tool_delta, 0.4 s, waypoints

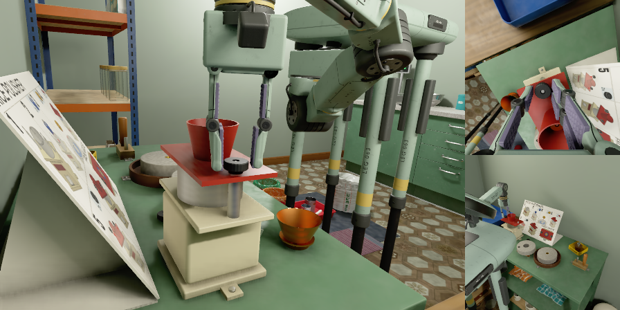R 10 92 360, 0 100 0, -100 0 -8, 34. Base. Camera 1135, 1 26 97, 100 -5 0

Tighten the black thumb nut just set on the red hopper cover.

R500500500500500396500 B500500500
